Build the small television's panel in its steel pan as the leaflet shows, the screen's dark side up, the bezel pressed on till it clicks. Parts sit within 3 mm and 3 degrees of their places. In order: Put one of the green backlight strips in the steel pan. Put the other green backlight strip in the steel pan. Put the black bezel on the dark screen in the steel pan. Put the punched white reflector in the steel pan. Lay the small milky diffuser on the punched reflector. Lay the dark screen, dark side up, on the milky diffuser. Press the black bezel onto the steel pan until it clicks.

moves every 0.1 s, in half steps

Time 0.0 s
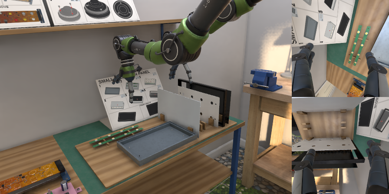C519 R547582551500600500439500579126t500425646i512574647m488574647e594495508 L468581508471588538554548431126t500575645i512426647m488426647e529524431

R507496495t500501500i500499500m500499500 L503498497t500499500i500501500m500501500
R502500494507494498500t500509500i500491500m500491500e495502493 L506502490499510502500t500491500i500509500m500509500
R498506496515482494500t500512500i500488500m500488500 L509510476496524505500t500488500i500512500m500512500
R494512492523472491500t500511500i500489500m500489500 L514516465493538505500t500489500i500511500m500511500
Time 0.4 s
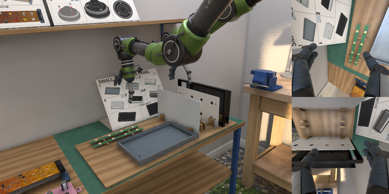C519 R546583552502600505434498575112t500435646i512564647m488564647e593495507 L469582506473588539547548426113t500566646i512436647m488436647e530525430

R491510492527466489500t500510499i500490499m500490499 L516518459492544506500t500489500i500511500m500511500
R491508489527466486500t500511500i500489500m500489500 L518518457492546506500t500489500i500511500m500511500
R488502490527466486500t500511500i500489500m500489500 L518518457491546508500t500489500i500511500m500511500
R486496491526466485500t500512500i500488500m500488500 L518518457491546508500t500489500i500511500m500511500
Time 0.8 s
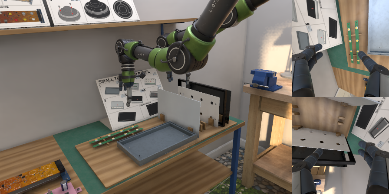C519 R543584551507597522420493559087t500447646i512551647m488551647e591501499 L472585499480589541523545414088t500553646i512448647m488448647e533530424

R485492493526464485500t500511500i500489500m500489500 L518518457491546508500t500489500i500511500m500511500
R484486494523464485500t500511500i500489500m500489500 L519518459492546506500t500489500i500511500m500511500
R483478496521464484500t500511500i500488500m500488500 L519518459491546505500t500489500i500512500m500512500
R483470501518462484500t500512500i500488500m500488500 L519518459491546505500t500489500i500512500m500512500
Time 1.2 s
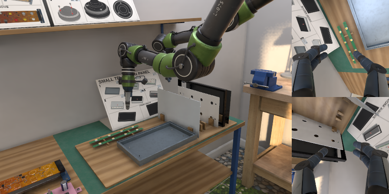C519 R540582551510593536408494539060t500460646i512538647m488538647e589505492 L475589492489591541496541409061t500540646i512461647m488461647e537535419

R482466506516460484500t500512500i500488500m500488500 L518516457491546508500t500488500i500512500m500512500
R486462514511460483500t500512500i500488500m500488500 L519518456491546508500t500488500i500512500m500512500
R490458521507458485500t500502500i500499500m500499500 L519516459491546508500t500487500i500513500m500513500
R504464529503458487500t500511497i500492498m500492498 L519516459491546508500t500495499i500504499m500504499
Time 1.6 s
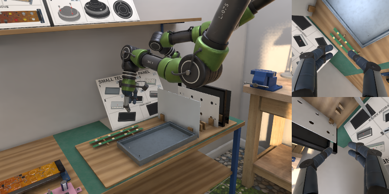C519 R536575554508590544401501515040t500471646i512528647m488528647e587506489 L478592485496593538469535412033t500526646i512475647m488475647e541538413

R523478535499458489500t500505500i500495500m500495500 L519516459491546508500t500484494i500513496m500513496
R557494535494460492500t500511497i500491498m500491498 L522516458492546506500t500495499i500504499m500504499
R592506530491460495500t500520492i500484495m500484495 L521516460491546505500t500486495i500511497m500511497
R621508521488464498500t500503499i500497499m500497499 L521516460489546507500t500504503i500498502m500498502
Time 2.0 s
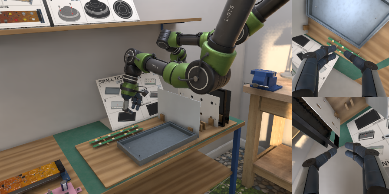C519 R546575560501591541401506490011t500487641i512516644m488516644e597518487 L481596478503594533444529422014t500515642i512484644m488484644e545542407

R634500511487468500500t500494503i500503502m500503502 L522514458491546508500t500496499i500504499m500504499
R636488502484470500500 L522514458491546508500t500508503i500495502m500495502
R635478501486470498500 L520516457491546508500
R632476498486472498500 L519516459489546507500
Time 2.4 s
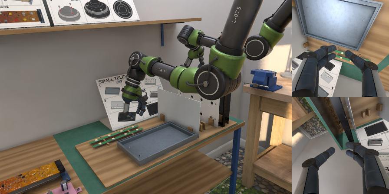C519 R569573561494594532404504471026t500478645i512521647m488521647e617534481 L485598470507596526423522439023t500520645i512481646m488481646e550544401

R632476498487472500500 L519516459489546507500t500502501
R632478496487472500500 L519516459491546508500
R632478496487472500500 L519516459491546508500
R604482494490478499500 L519514459491546508500
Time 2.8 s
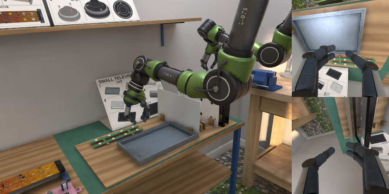C519 R591569560489597523410500456027t500477646i512522647m488522647e632541476 L488601463509598517409515462025t500521646i512480646m488480646e555546395

R562488495 L519514459491546508500
L520516457489544507500
L518516457489544507500
L518516457489546507500
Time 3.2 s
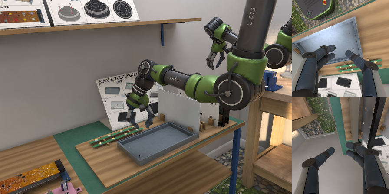C519 R596568560488597521412500452027t500477646i512522647m488522647e636543474 L491604456509599508401510487025t500521646i512480646m488480646e560548389

L520516457491546508500
L522516458491546508500
L522514458491546508500
L517512467492536506500
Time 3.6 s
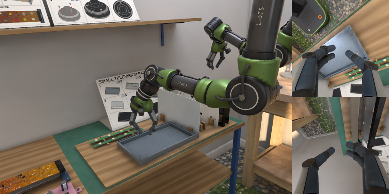C519 R596568560489597521412500453027t500477646i512522647m488522647e636543474 L494607449506600500401505515025t500521646i512480646m488480646e566548382

L511506481
R500500500
L501500498
hold
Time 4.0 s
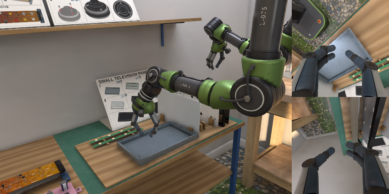C519 R596568560489597521412500453027t500477646i512522647m488522647e636543474 L495608447504600499402504520025t500521646i512480646m488480646e568548380

hold
hold
R503498497
R504498495 L503498497
L503498497
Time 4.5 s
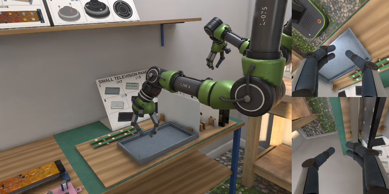C519 R596568560489597521412500453027t500477646i512522647m488522647e636543474 L495608447504600499402504520025t500521646i512480646m488480646e568548380

R503498497
hold
L501498498
hold
B500501499
B498507492
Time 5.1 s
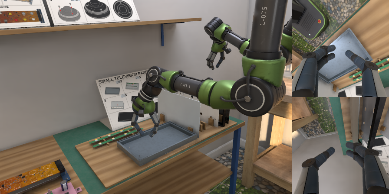C519 R597568560489597521412500453027t500477646i512522647m488522647e636543474 L495608447504600499402504520025t500521646i512480646m488480646e568548380

B496518481
B493531468
B491542456
B489552446
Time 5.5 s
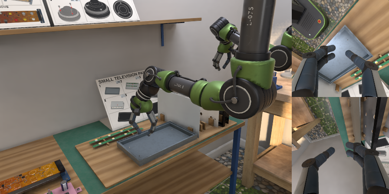C519 R605568551491597522407500462027t500477646i512522647m488522647e635543463 L492607450504600498405504531025t500521646i512480646m488480646e559548376

B488559440
B488562436
B488563434
B488562435
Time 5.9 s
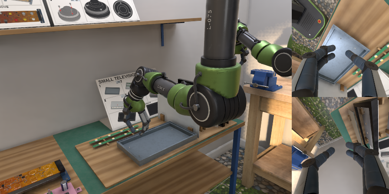C519 R615568532495597524402500480027t500477646i512522647m488522647e628543441 L485608453504600498412504548025t500521646i512480646m488480646e538548369

B489557439
B490550446
B491542456
B493531467
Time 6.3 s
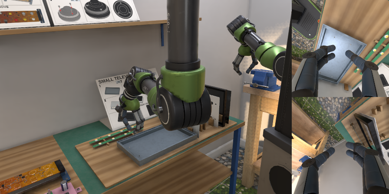C519 R620568518499597524400500494027t500477646i512522647m488522647e620543424 L481608458504600497420505559025t500521646i512480646m488480646e520548366

B496519480
hold
hold
hold
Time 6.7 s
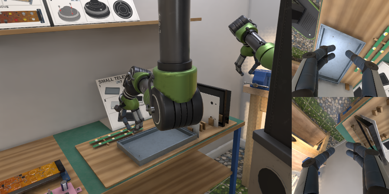C519 R622568514499597524400500497027t500477646i512522647m488522647e618543420 L480608459503600497422505562025t500521646i512480646m488480646e515548366

hold
hold
hold
hold
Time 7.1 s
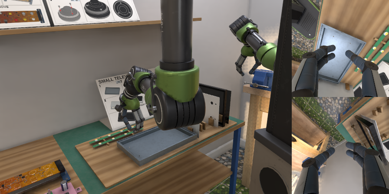C519 R622568514499597524400500497027t500477646i512522647m488522647e618543420 L480608459503600497422504562025t500521646i512480646m488480646e516548366

hold
hold
hold
hold
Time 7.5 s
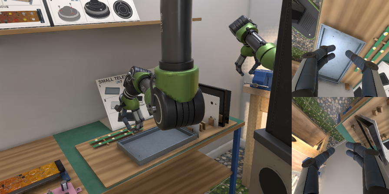C519 R622568514499597524400500497027t500477646i512522647m488522647e618543420 L480608459503600497422504562025t500521646i512480646m488480646e515548366

hold
hold
R500506497e500506503 L500506497e500508503
R500520497e500520503 L500520497e500522503
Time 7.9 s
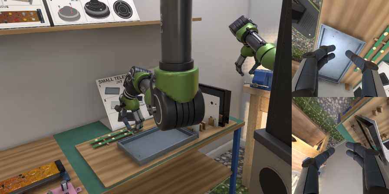C519 R622569514499597524400500497027t500477646i512522647m488522647e618543420 L480608459503600497422504562025t500521646i512480646m488480646e515549366

R501538498e499538502 L501538498e500538503
R501548498e499548502 L501548498e500548503
R501548498e500550503 L500548500e500550503
R500534497e500538503 L500534500e500538503
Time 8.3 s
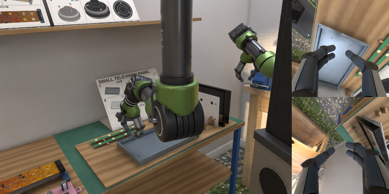C519 R622577514499597524400500497027t500477646i512522647m488522647e618550420 L480616459503600497422505562025t500521646i512480646m488480646e515556366

hold
hold
hold
hold
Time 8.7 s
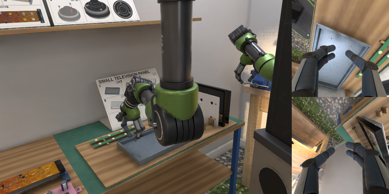C519 R622578514499597524400500497027t500477646i512522647m488522647e618553420 L480617459503600497422504562025t500521646i512480646m488480646e515558366

L500500497
hold
L500508497
L500526497500502500500
L500542497
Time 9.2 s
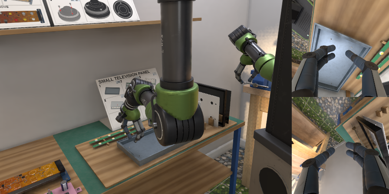C519 R622578514499597524400500497027t500477646i512522647m488522647e618553420 L480620459503600497422505563025t500521646i512480646m488480646e515558366

L500552497500504500500
L498550496
L497546495
L495540493
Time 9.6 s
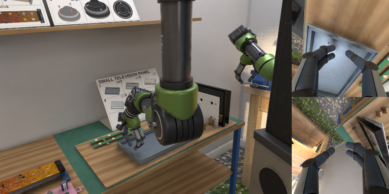C519 R622578514499597524400500497027t500477646i512522647m488522647e618553420 L480629459503600497423505564025t500521646i512480646m488480646e515558367

L494534495
L491526492
L489514491
L486506488
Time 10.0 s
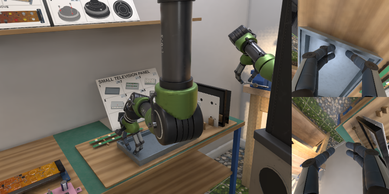C519 R622578514499597524400500497027t500477646i512522647m488522647e618553420 L478633458503600497423505564025t500521646i512480646m488480646e515558367

L485502487
L483500486
L483500486
L483500486t500501500
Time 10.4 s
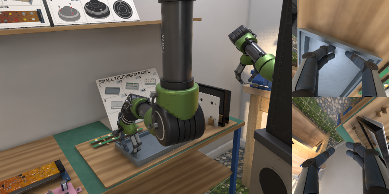C519 R622578514499597524400500497027t500477646i512522647m488522647e618553420 L476633456503600497423504564024t500521645i512480646m488480646e515558366

L483500486
L486498488
L495494493
L501482498
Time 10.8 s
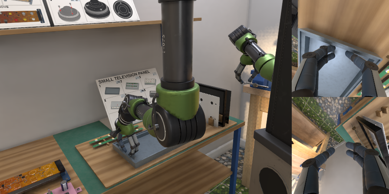C519 R622578514499597524400500497027t500477646i512522647m488522647e618553420 L474633454503600497423505564025t500521645i512480646m488480646e516558366

L504466501t500501500
L501456508500502500500
R501498498 L495454522500506500500
L486462545500510500500
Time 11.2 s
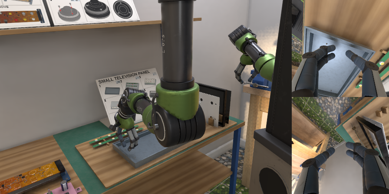C519 R622578514499597524400500497027t500477646i512522647m488522647e618553420 L473626457503600497424504565025t500522645i512480646m488480646e516558366

L472474571500516500500
L463484591500520500500
L457488605501522498500
L456490609501522498500
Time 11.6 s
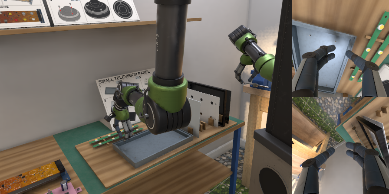C519 R622578514499597524400500497027t500477646i512522647m488522647e618553420 L467623473503600496433505574025t500522645i512480646m488480646e510558379

L454490610503522500500
L461494600502522501500
L469502578502518501500
L480508549
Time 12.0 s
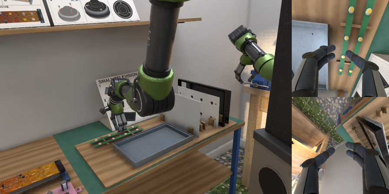C519 R622578514499597524400500497027t500477646i512522647m488522647e618553420 L460623489503600496442505581025t500522645i512480646m488480646e503553397

L491506524
L496502507502502501500
hold
hold
